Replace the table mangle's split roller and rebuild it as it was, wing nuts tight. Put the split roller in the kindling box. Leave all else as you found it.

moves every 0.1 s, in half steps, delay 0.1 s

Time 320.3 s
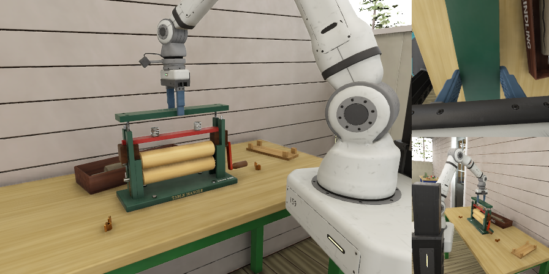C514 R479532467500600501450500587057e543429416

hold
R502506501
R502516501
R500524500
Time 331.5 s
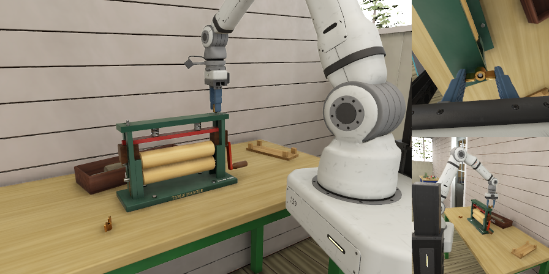C514 R510534490501600500485500599044e555427424

R500504500499566502500
R500504500500526500500
hold
hold
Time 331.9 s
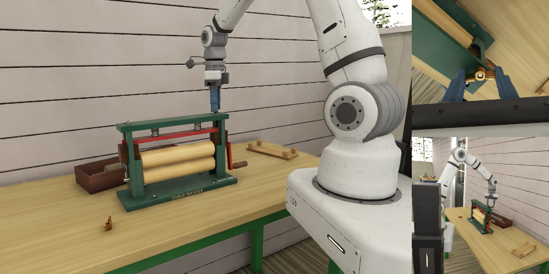C514 R510534490501600500524499597044e555427424

R500504500499500502512
hold
hold
hold
hold
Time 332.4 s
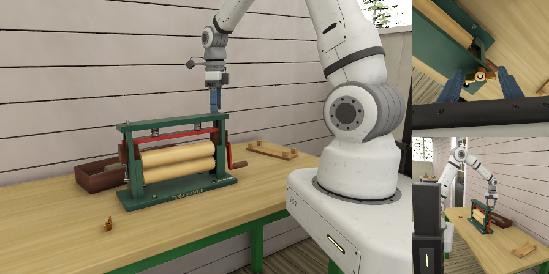C514 R510534490501600500524500597056e555427424

hold
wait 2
R486492503
R474486506
R471484514
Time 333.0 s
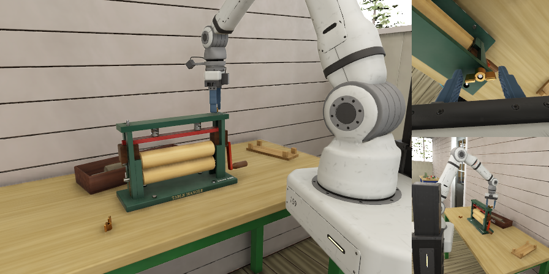C514 R509534491500600500524500597056e554428424

R479484524
R496490534
R512498540
R519500540500498500500
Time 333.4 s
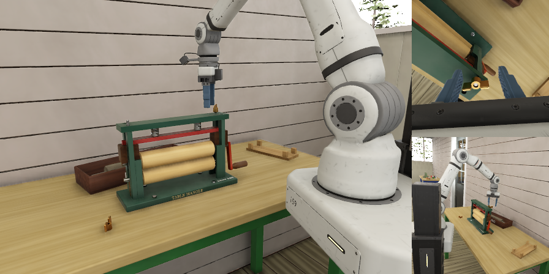C514 R505531495500600500524500597056e552429427

R521500534501494498500
R529500522501492498500
R536500510502492501500
R539498493502494501500
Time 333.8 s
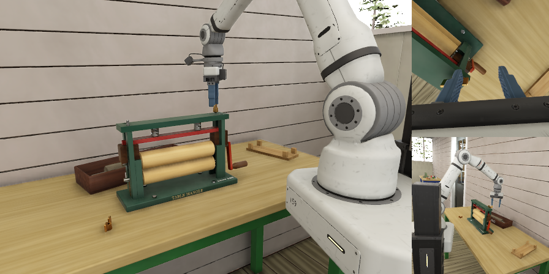C514 R510531502501600500520500598056e554430430

R536500479500492500500
R518500466500492500500
R498500464500492500500
R478500468498492499500
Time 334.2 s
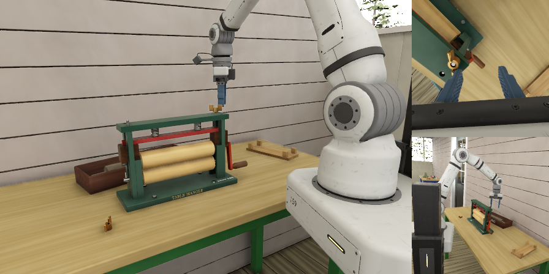C514 R516531498500600501515499599055e557427426

R464500478498492499500
R456500494498492499500
R454500510500494500500
R465500527500494500500
